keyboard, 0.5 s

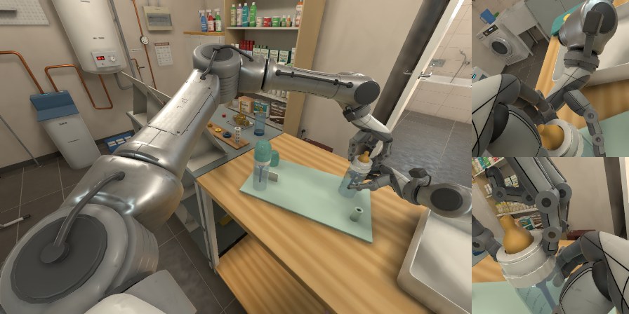R 392 420 456, -68 58 44, 53 -2 85, 47, tips 13 18 134, 25 80 135, 7 82 135, -11 79 131. L 392 337 457, 0 100 0, -96 0 28, 41, tips 14 -21 134, 26 -79 136, 6 -77 135, -11 -47 60. Base. Camera 499, 0 58 81, 100 0 0

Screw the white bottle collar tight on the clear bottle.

R> x15 L> e1 x15 thumb -1 10 5 index 1 -6 2 middle 0 -6 3
